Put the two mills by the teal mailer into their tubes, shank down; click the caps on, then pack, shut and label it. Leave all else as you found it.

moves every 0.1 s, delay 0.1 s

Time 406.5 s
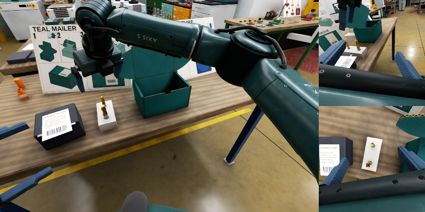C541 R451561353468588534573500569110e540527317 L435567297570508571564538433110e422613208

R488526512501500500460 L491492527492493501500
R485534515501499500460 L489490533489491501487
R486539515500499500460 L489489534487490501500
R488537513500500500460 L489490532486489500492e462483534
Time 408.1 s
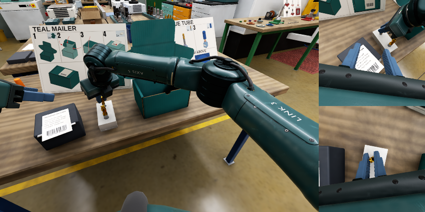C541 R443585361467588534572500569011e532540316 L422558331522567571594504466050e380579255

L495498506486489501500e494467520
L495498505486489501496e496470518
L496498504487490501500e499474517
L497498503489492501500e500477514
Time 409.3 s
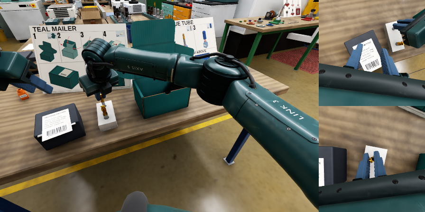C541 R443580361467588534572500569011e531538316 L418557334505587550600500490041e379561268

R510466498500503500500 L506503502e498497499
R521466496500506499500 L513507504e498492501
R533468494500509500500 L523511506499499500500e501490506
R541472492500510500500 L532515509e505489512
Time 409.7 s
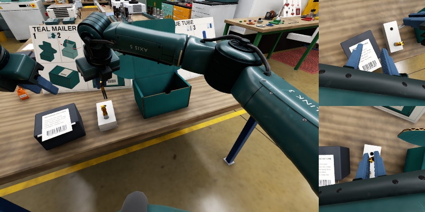C541 R449566360470588536576499565011e535531316 L422559335505587550600500490041e378560268

R545475491500511500500 L539518512499499500500e509487517
R546476491499512500500 L541520512499499500500e514492521
R547475490499512500500 L540520511499498500500e518498523
R547477490499512499500 L536518510e520504522
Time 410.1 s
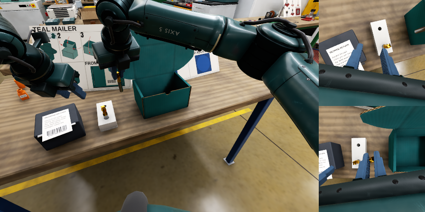C541 R468555356475588541586500552011e551525318 L438567340503588548600500492041e382556275

R548478490500513499500 L527513508499499500500e517506517
R548480490500513500500 L518509505
R549481490500513500500 L509505502
R550483490499513499500
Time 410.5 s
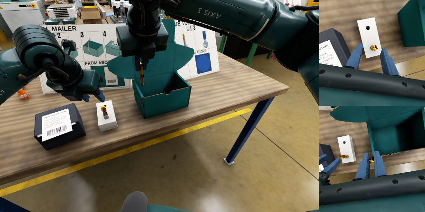C541 R488546351483588545593500536011e566520316 L448572343502588547600500494041e389557282

R550485489499513499500 L500500500
R550486489499513500500
R549487490500512500500
R544489491500511500500
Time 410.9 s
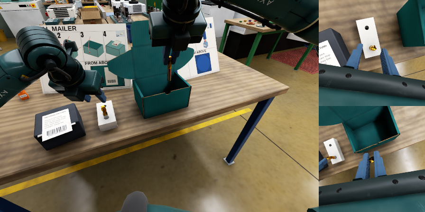C541 R509540346492588547598500518011e581517311 L449572343503588547600500494041e390557283

R534492492500509500500e524492485
R524495495499507500500e518489486
R512497498e509491491
hold
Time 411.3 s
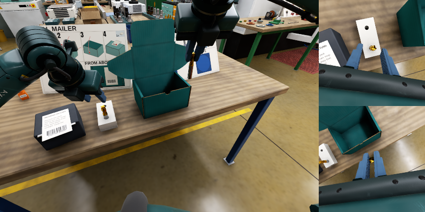C541 R522537343497588547600500506011e592514305 L449572343503588547600500494041e390557283

R500500500500500499500
hold
L501501500500500500497
L502506503
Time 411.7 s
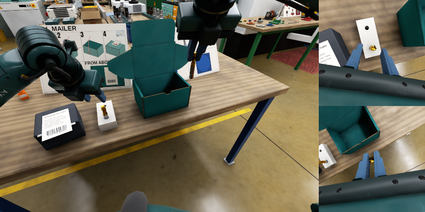C541 R522537343498588547600499506011e593513304 L449572343503588547600500494041e390557283

L503513506
L504521508
L505526508500500499500
L503524505
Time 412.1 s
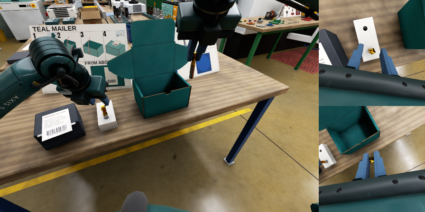C541 R522537343498588547600499506011e593513304 L450579345503588547600500494038e391560283

L501519502
L500510500
hold
hold
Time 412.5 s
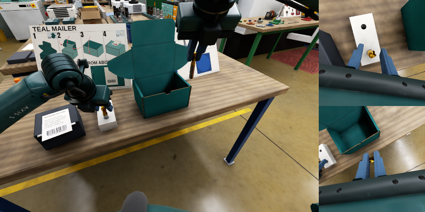C541 R522537343498588547600499506011e593513304 L451585346503588547600500494038e391563281

L500500500500500500463
hold
hold
hold
hold
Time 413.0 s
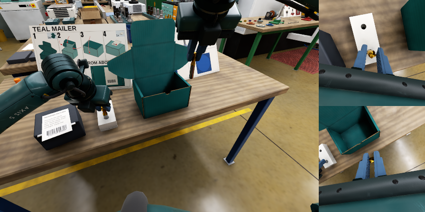C541 R522537343498588547600499506011e593513304 L451585346503588547600500494018e391563281

hold
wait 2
L500492500
L500484499
L500474499
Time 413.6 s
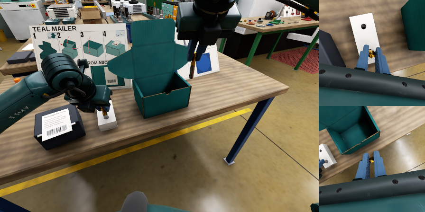C541 R522537343498588547600499506011e593513304 L451583346503588547600500494015e391562282

L502469499
L510467496500503500500
L520470492500506501500e510479514
L532475487500509501500e509473514
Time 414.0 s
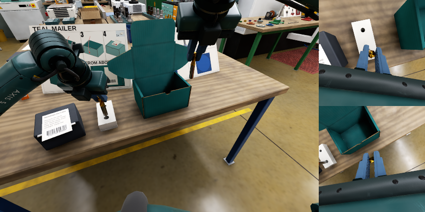C541 R522537343498588547600499506011e593513304 L452573345504588547600499492015e393558285

L541480483500511500500e513471515
L546484481500512500500e518478516
L546485481500513500500e523484517
L544486481500512500500e522480515
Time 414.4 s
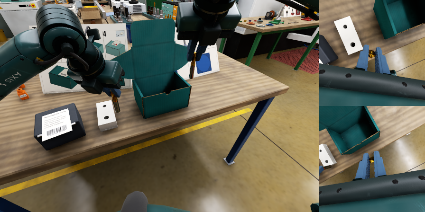C541 R522537343498588547600499506011e593513304 L468564339510588546597500478015e399547292

L539487483500511500500e519479512
L530489487500509500500e515485508
L521492492500506499500
L510497496
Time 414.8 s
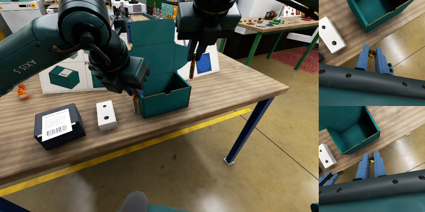C541 R522537343498588547600499506011e593513304 L484559332517588544593500462015e407540297

hold
hold
hold
L500499500 B501501502
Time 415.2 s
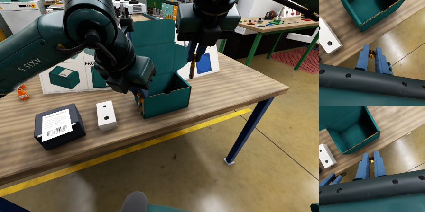C541 R522537343498588547600499506011e593514304 L487558331519588543592500461015e409539298

B504505508
B509511516
B515518524
B519523532
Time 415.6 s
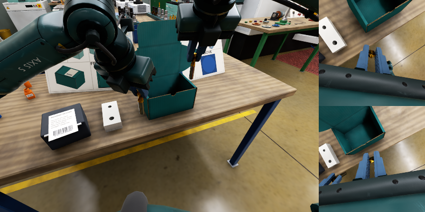C541 R522537343497588547600500506011e594514303 L487558331519588543592500461015e410539298

B523528539
B525532545
B527535549
B529538552
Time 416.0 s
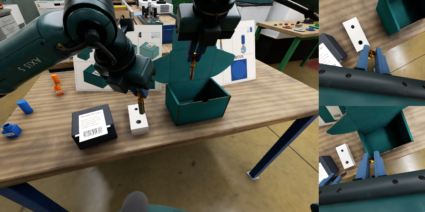C541 R522537343498588547600500506011e596514301 L487558331519588543592500461015e412539298

B530538553
B530538553
B529537552
B528536549
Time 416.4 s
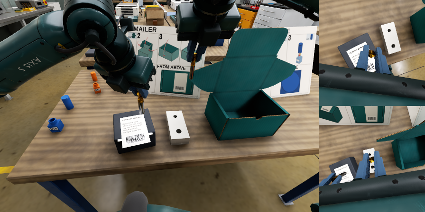C541 R522537343498588547600499506011e596513301 L487558331519588543592499461015e412539298

B525532545
B522528540
B518523533
R501499499 B515518525
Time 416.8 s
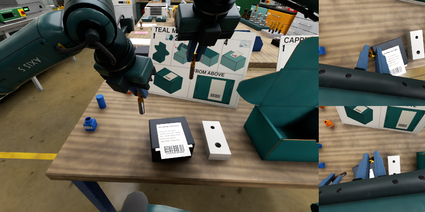C541 R522537343498588547600499506011e595513302 L487558331519588543592499461015e411539298

B510512517
B505506509
hold
hold
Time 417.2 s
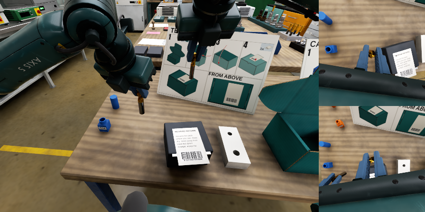C541 R522537343498588547600499506011e593513304 L487558331519588543592499461015e409539298

B501501502
B503502504
B503503505
B503504505
